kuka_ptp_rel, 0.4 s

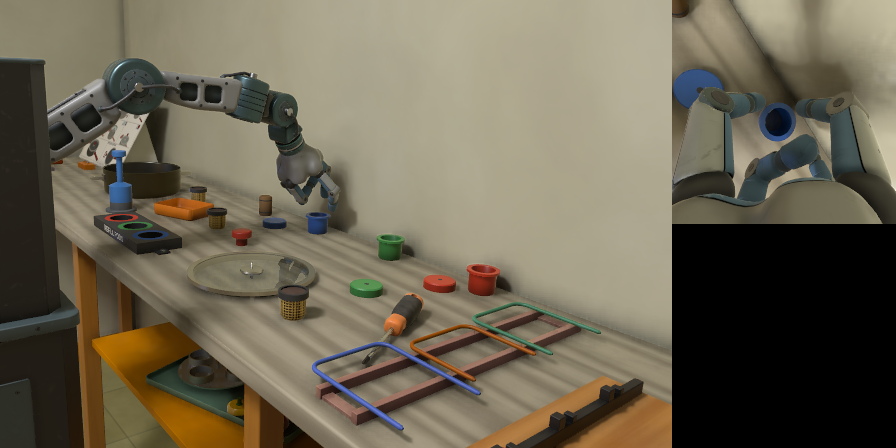R joints 41 58 49 55 -19 42 82, 165 -752 74, 15 -54 -83, -96 -27 0, 68, tips 0 -44 158, 33 0 157, 0 43 158, 24 0 98. Torso joints 534. Base. Camera -947 63 370, 76 -60 -24, -61 -79 4

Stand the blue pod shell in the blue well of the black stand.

PTP_REL {A1 0.08, A2 -0.10, A3 2.32, A4 0.30, A5 0.71, A6 -2.49, A7 -1.07}
GRIP(67.5)
